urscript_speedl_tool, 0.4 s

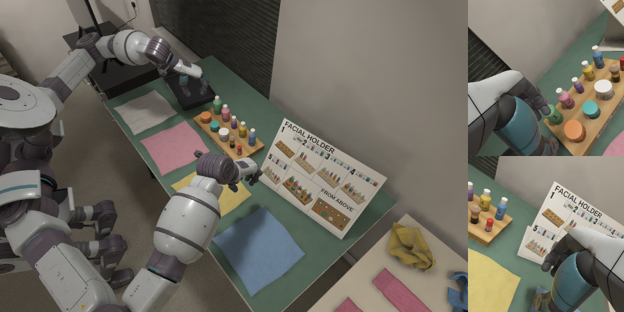R 23 864 531, 0 100 0, 80 0 60, 42, tips 22 27 153, 30 89 154, 6 89 154. L -186 849 1018, 2 100 1, -97 2 -25, 42, tips 21 -26 153, 30 -89 154, 6 -89 155. Base. Camera 1054, -1 80 60, 100 1 0

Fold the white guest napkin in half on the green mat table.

speedl(in_tool([0.000, 0.000, 0.000, 0.00, 0.00, 0.00]), a=5) # right
rq_move(166) # right
set_thumb([0.000, 0.000, 0.000]) # right
set_index([0.000, 0.000, 0.000]) # right
set_middle([0.000, 0.000, 0.000]) # right
speedl(in_tool([-0.079, 0.038, -0.006, -0.02, 0.02, 0.00]), a=5) # left
rq_move(163) # left
set_thumb([0.000, 0.000, 0.000]) # left
set_index([0.000, 0.000, 0.000]) # left
set_middle([0.000, 0.000, 0.000]) # left
set_base([0.000, 0.000, 0.000])
